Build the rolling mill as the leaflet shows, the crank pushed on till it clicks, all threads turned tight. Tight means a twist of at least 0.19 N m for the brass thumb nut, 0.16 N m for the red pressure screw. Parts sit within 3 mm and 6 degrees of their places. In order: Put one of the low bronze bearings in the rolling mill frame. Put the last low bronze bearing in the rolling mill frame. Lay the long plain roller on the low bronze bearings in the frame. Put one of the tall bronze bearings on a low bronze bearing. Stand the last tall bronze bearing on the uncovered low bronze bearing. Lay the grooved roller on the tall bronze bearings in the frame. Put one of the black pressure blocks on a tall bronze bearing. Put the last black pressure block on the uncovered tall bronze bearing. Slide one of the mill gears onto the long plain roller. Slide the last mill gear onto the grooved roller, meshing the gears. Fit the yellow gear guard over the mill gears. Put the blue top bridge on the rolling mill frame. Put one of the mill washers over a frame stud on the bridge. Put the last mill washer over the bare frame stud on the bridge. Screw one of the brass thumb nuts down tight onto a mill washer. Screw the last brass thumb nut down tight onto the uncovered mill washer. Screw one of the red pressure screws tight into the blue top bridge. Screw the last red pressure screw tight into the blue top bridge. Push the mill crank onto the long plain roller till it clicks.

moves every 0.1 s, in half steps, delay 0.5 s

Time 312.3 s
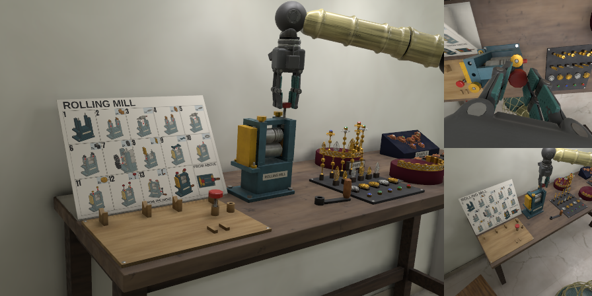C513 R546536572500600500599500510033e665501565

R500498498500604500500
R500498498500606500500
R500498498502604500500
R500498498502604500500e502500500
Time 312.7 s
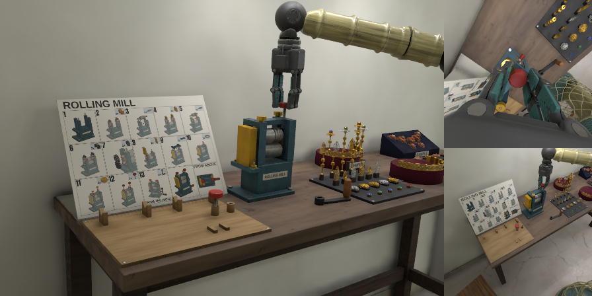C513 R546536572500600500578500437033e665500565

R500498498500606500500
R500498498500606500500
R500498498502604500500
R500498498502600500500
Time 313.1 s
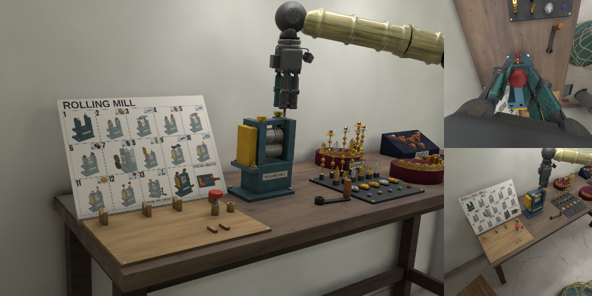C513 R546536572500600500511500401033e665498565

R500498498502586500500
R500498498500566500510
R500498498500538500509
hold
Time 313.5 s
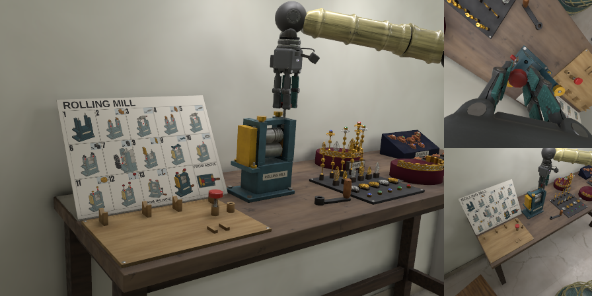C513 R546536572500600500437500422033e665497564

hold
R500500498502492498500
R500500498502470498500e496510503
R500500498500442500500
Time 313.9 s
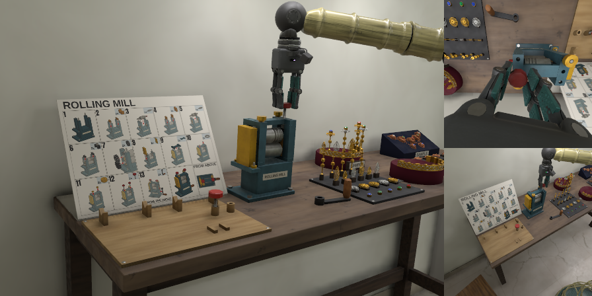C513 R546536572500600500403500475034e666496564

R500500498498418500500
R500498498500404500500
R500498498500398500500
R502498498500396500500
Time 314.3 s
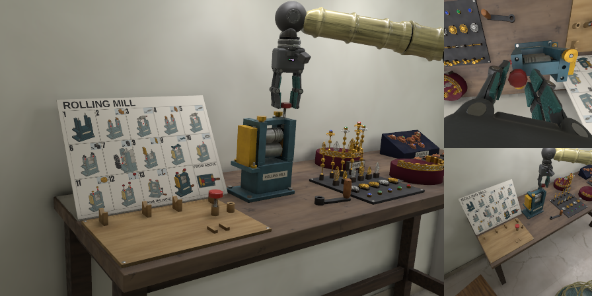C513 R546536572501600500402501479042e665495564

R502498500500396500500
R500498500500396500500
R498498498500396500500
R500498498500394500500e496512503
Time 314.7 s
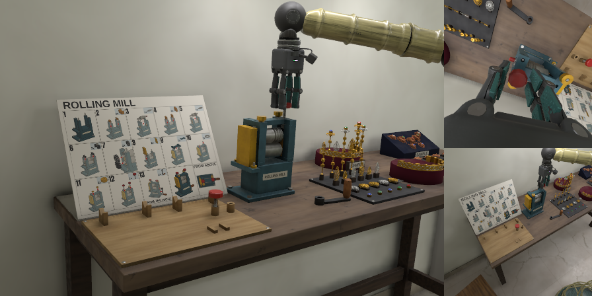C513 R546536572501600501436501423042e665497564

R500500498500394498500
R500502498500396498500
R498498498498396500500
R500498498498396500500
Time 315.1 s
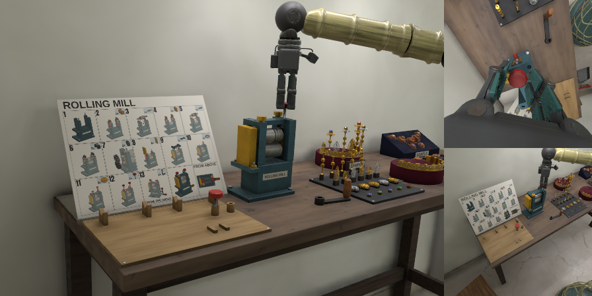C513 R546536572500600501499501400042e665498565

R502498498500396500500
R500500498500396500500
R500500498500394500500e498510502
R500498498500396500500
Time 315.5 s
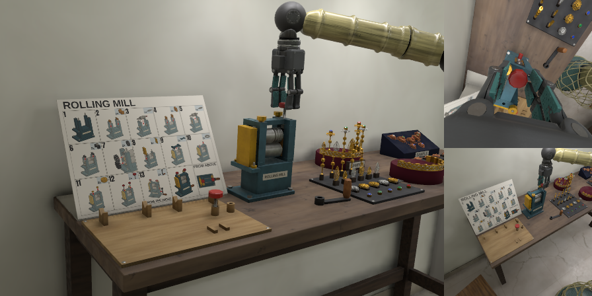C513 R546536572501600501570500429042e665500565

R500498498500396500500
R500498498500396500500
R500498498500400500500
R500498498500414500500
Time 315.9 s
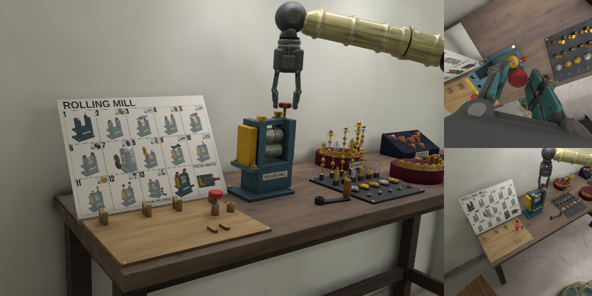C513 R546536572500600500600500499042e665500565

R500500498500436498460
R500500498500466498460
R500498498500490500461
hold
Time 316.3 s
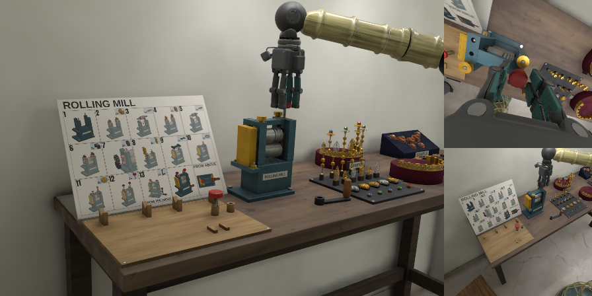C513 R546536572500600500572500570042e664502565

hold
hold
R500498498500528500500
R500498498500558500500e502506502
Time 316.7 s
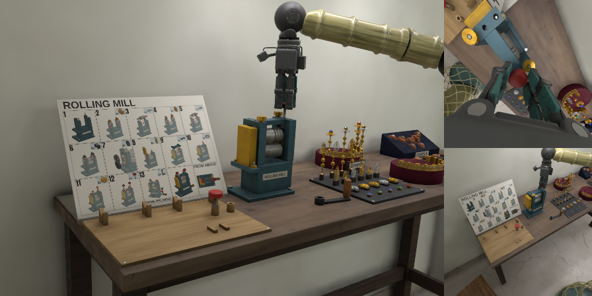C513 R546536572501600500531500595033e664502565

R500498498502582500500
R500498498502596500500
R500498498502602500500
R500498498502604500500
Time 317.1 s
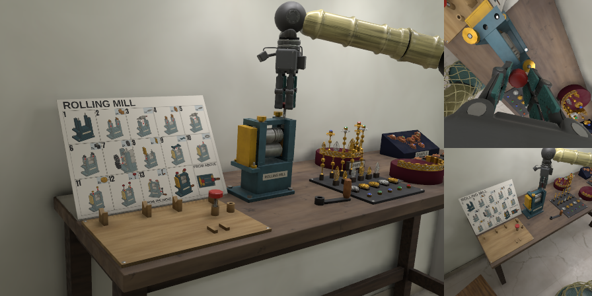C513 R546536572501600500538500592032e664502565

R500498498502606500500
R500498498502604500500
R500498498502604500500e500500500
R500498498502604500500
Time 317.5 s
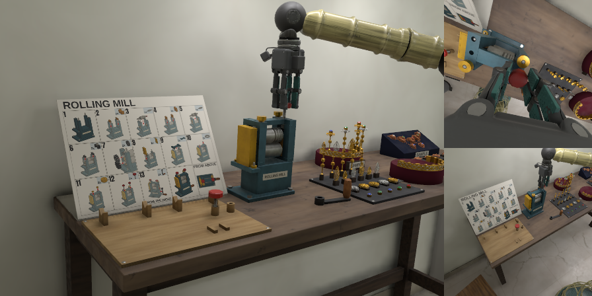C513 R546536572501600500583500556032e664502566

R500498498502606500500
R500498498502606500500
R500498498500604500500
R500498498500604500500
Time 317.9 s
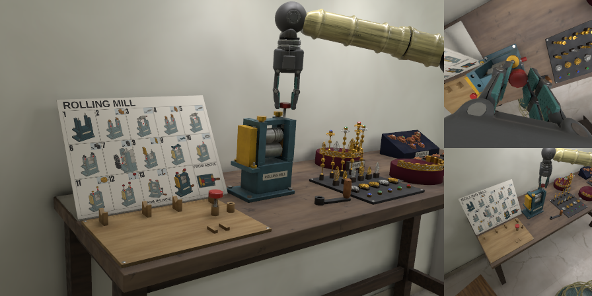C513 R546536572500600500598500481032e665500565

R500498498502604500500
R500498498502604500500e500500500
R500498498502606500500
R500498498502606500500
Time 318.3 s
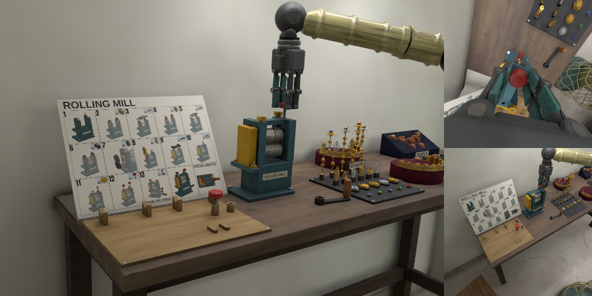C513 R546536572500600500556500417032e665499565

R500498498502604500500
R500498498502604500500
R500498498502600500500
R500498498502588498500
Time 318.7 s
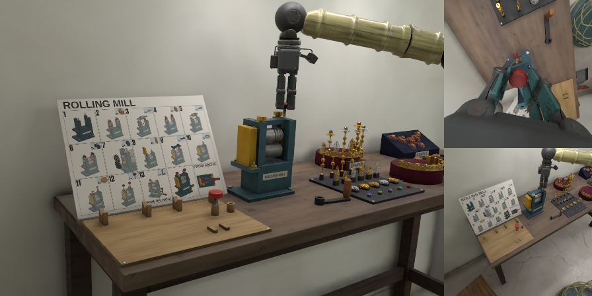C513 R546536572500600500482500402032e665498565

R500498498500568498510e500502500
R500498498500536500509
hold
R500498498502502498500
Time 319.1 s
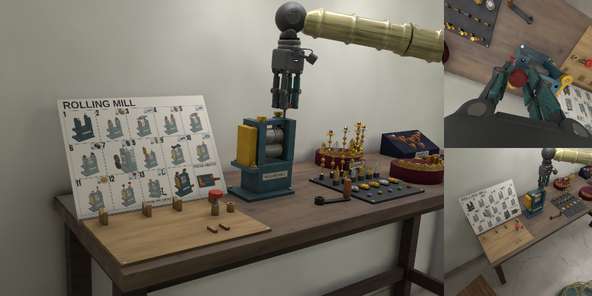C513 R546536572500600500418500443032e665497564

R500500498502494498500
R500500498500470500500
R502500498500442500500
R502498498500418500500
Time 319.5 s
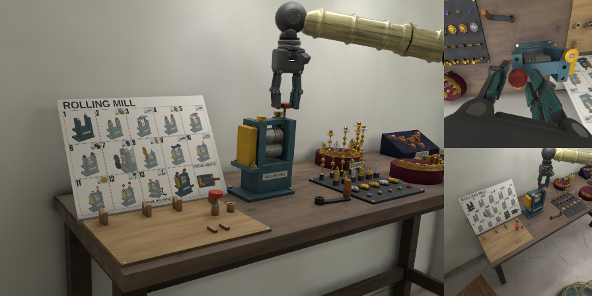C513 R546536572500600500402500480042e665497564

R500498498500402500500
R500498498500396500500
R500498498500396500500
R500498498500396498500e496510503
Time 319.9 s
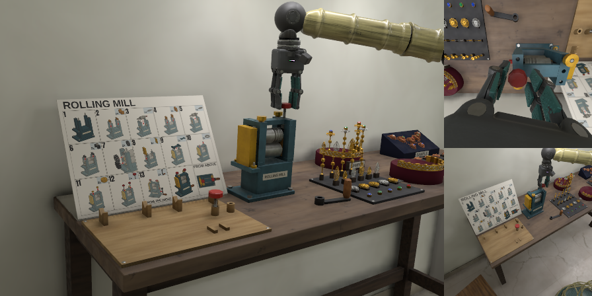C513 R546536572500600500406500466042e665497564

R500498498500396498500
R500500500498396500500
R500500500498394500500
R500498498500394500500
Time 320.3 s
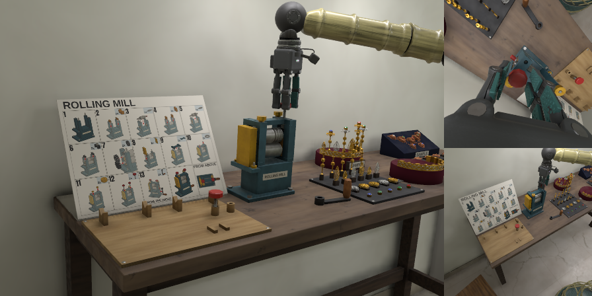C513 R546536572500600501452501412042e665497564

R497498496500396500500
R500498498500396500500
R500498498500396500500e498510502
R500498498500396500500
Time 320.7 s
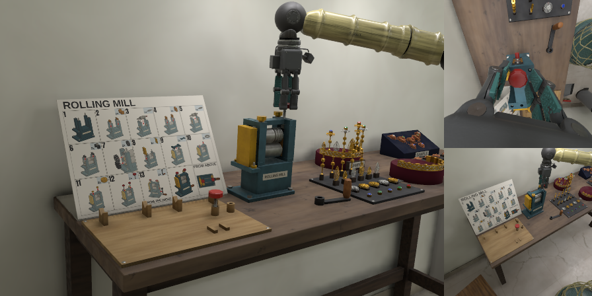C513 R546536572500600500528500404042e665499565

R500500498500396500500
R500498498500396500500
R500498498500396498500
R500500498500396498500
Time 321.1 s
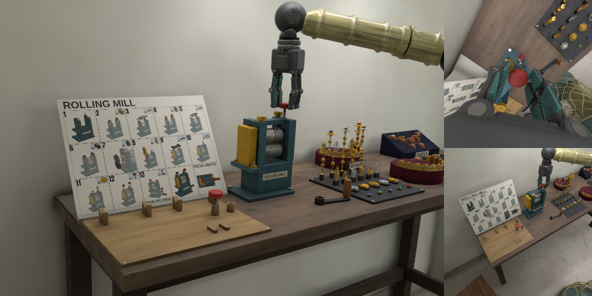C513 R546536572500600500588500452042e665499565

R500500498500396500500e498510502
R502500498500400500500
R502498500500414500500
R500498498500436500460
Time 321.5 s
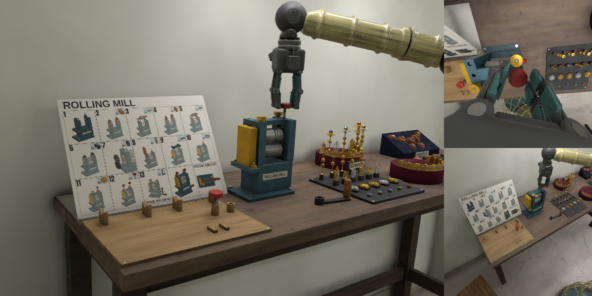C513 R546536572500600500596500528042e665501565

R500498498500466500460
R500498498500490500460
hold
hold
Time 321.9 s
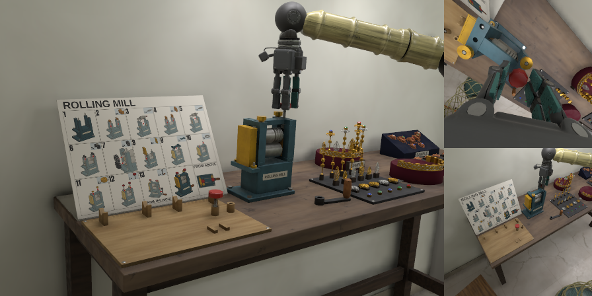C513 R546536572500600501551499586042e664502566

hold
R500498498500526500500
R500498498500554500500
R500498498500576500500
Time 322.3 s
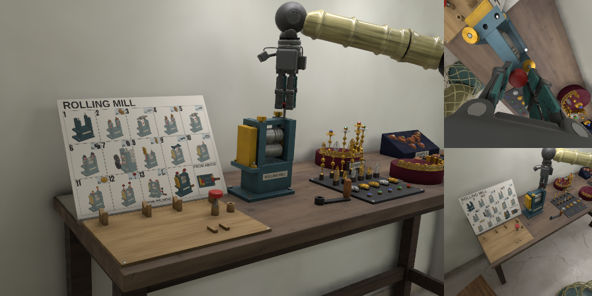C513 R546536572500600500531499595033e664502566

R500498498500592500500
R500498498500598500500e498500500
R500498498502600500500
R500498498502600500500
R500498498500600500500
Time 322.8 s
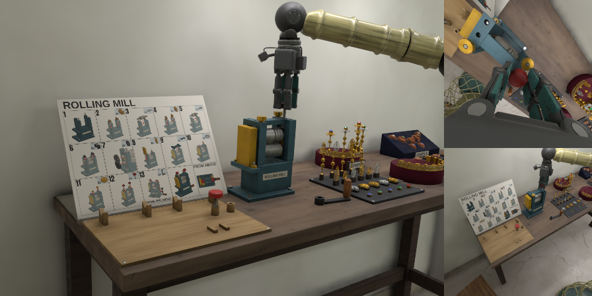C513 R546536572500600500555500584033e664502566

R500498500500602500500
R500498498502602500500
R500498498502600500500e500502500
R500498498502600500500
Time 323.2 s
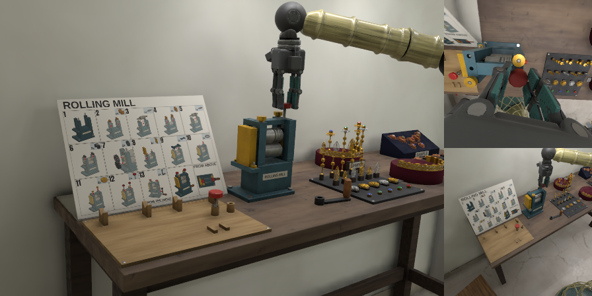C513 R546536572500600500597500525033e664501565

R500498498500600500500
R500498498500600500500
R502498498502602500500
R502498498502598500500
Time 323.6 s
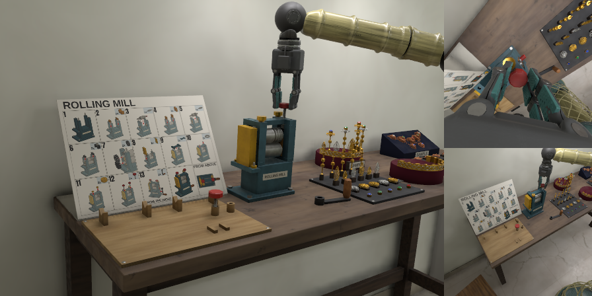C513 R546536572500600500583500444033e665500565

R502498498500584500500
R502498498500566500510
R502498498502536500509
R502498498502512500500
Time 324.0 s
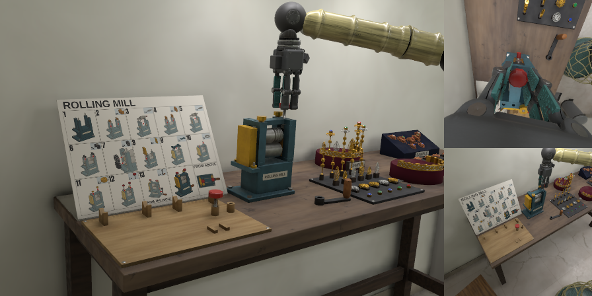C513 R546536572500600500531500405033e665499565

hold
R500500498500496500500
R500500498500472500500
R500498498500446500500
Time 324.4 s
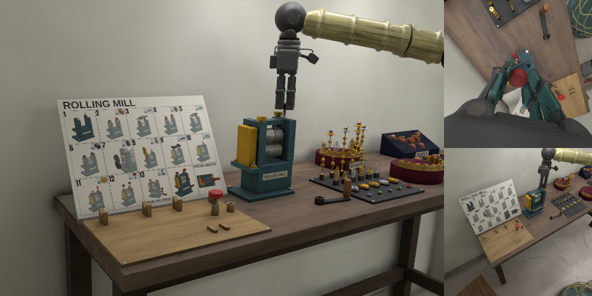C513 R546536572500600500475500403040e665498565

R500498500500422498500e496510503
R500498500500406498500
R498500498498398500500
R499498496498398500500
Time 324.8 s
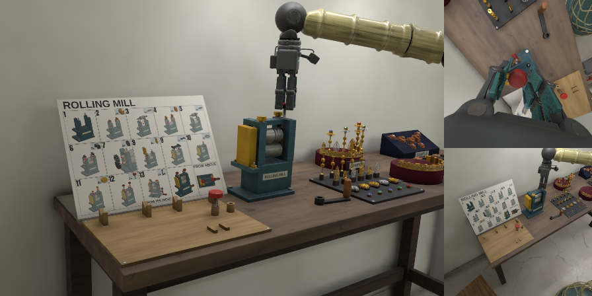C513 R546537572500600501477501403042e665498565

R500498498500410500500
R500498498500428500500
R500500498500456500500
hold
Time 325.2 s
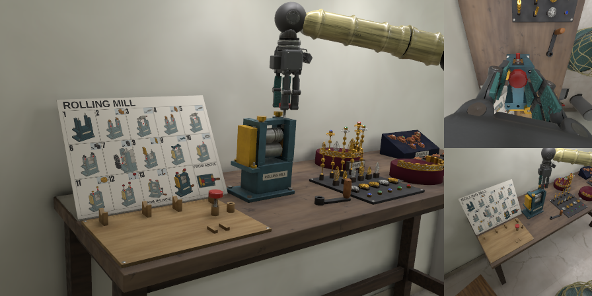C513 R546537572501600500546500411042e665499565

hold
R500498498500500500460
R500498498500500500460
R500498498500500500460
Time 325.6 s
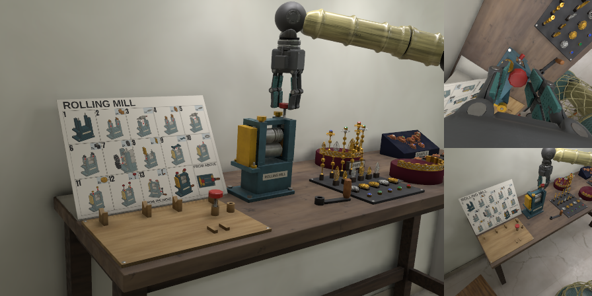C513 R546536572500600500584500445042e665500565

R500500498500500500490
R500500498500502500490
R500500498500522500490
R500500498500548500500
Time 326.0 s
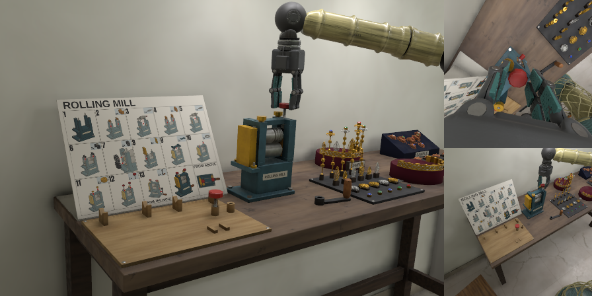C513 R546536572500600500586500448037e665500565

R500500498500574500500e500502500
R500500498502592500500
R500500498500588500500
R500500498500568500500
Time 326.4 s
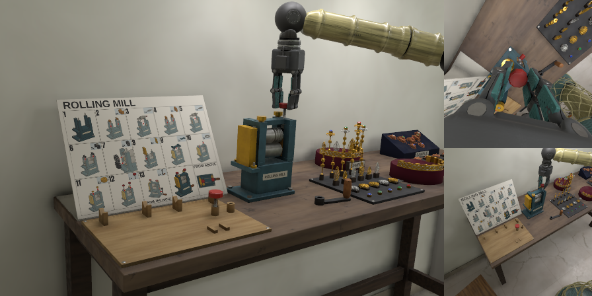C513 R546536572500600500584500446033e665500565

R500500498502554500500
R500500498500552500500
R500500498500552500500
R500500498502552500500
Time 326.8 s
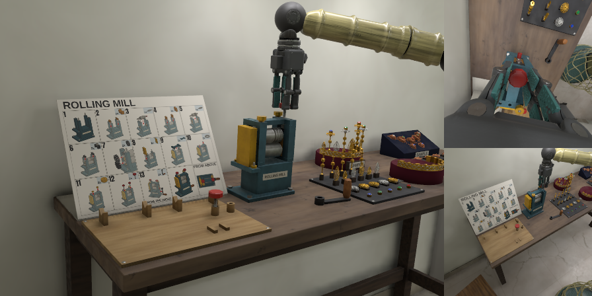C513 R546536572500600500535500406033e665499565

R500500498502552500500
R500500498502552500500e502506502
R500500498502552500500
R500500498502552500500
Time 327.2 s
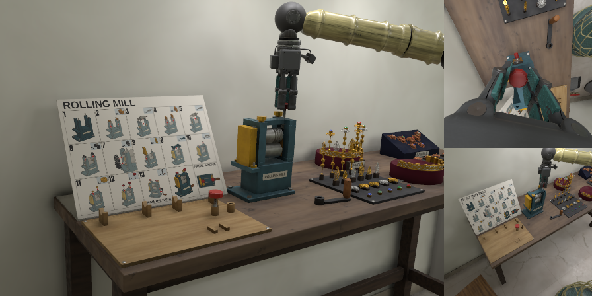C513 R546536572500600500500500400033e665498565

R500498498502544500500
R500498498500486500500
hold
hold
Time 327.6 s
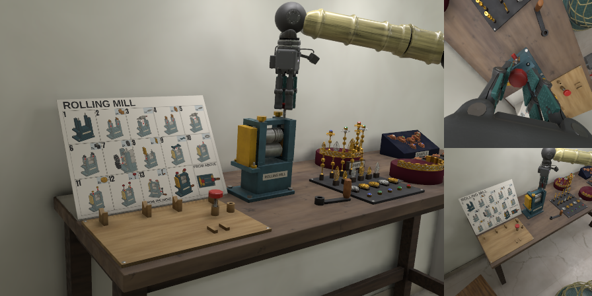C513 R546536572500600500463500407033e665498565

hold
hold
R500498498500498500510
R500498498500498500509
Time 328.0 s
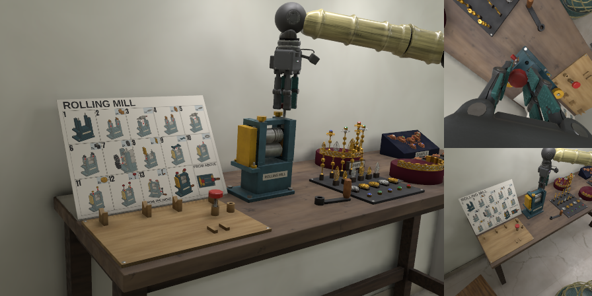C513 R546537572500600500455501411032e665498565

hold
R500498498
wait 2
R500484498
R500466498
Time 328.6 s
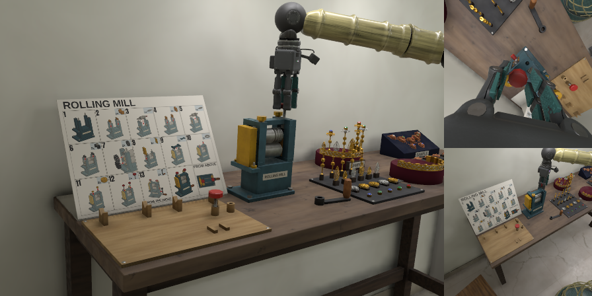C513 R546537572500600500456501410042e665498565

R500440498500502500500
R500422498500500500518
R497428492500494500500
R492448487500486500500
R482478477500470500500
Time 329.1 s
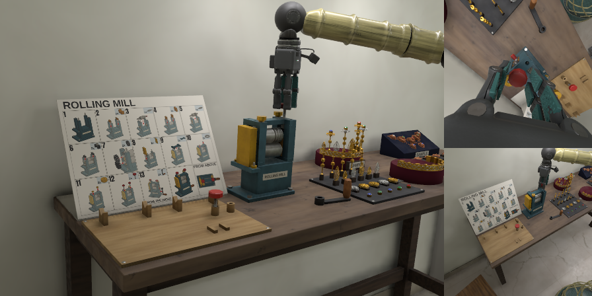C513 R546534572500600500456500410042e665497564

R472504464500452500500
R459528446500430500500e464502500
R449542433500412500500e456510501
R444552426500402500500
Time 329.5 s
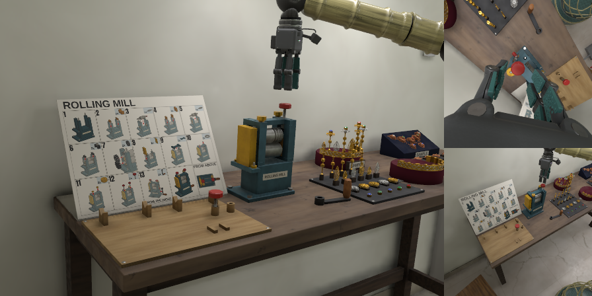C513 R546521572500600500457500410059e663492563

R441554424500398500500
R443552424498398500500
R443552424498398500500
R443554424498398500500e441514495
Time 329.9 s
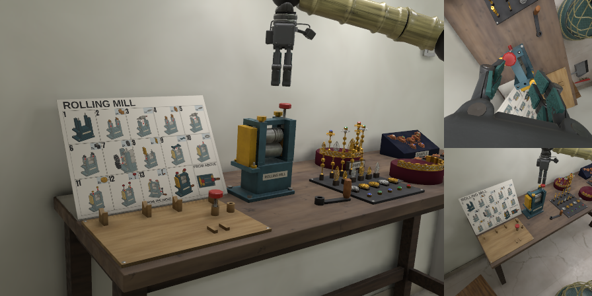C513 R540521564500600500491500400060e658491563

R441554424498398502500e436518494
R441552424498398502500e434516490
R443552424498398500500e431516487
R445552424500400500500e431518485
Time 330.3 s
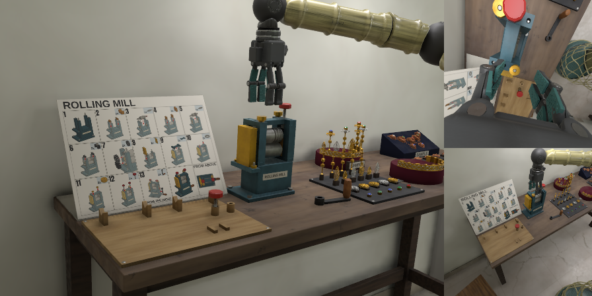C513 R528533548501600500562500421060e646492562

R444554426498400502500
R449562433498408502500
R458570442498422502500
R471570460500446500500
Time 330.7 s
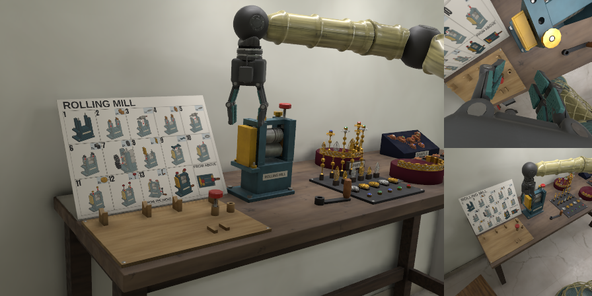C513 R515545532501600500599499487060e632495560

R482564477500470500500
R492550489500486502500
R497534496500494502500
R502518498
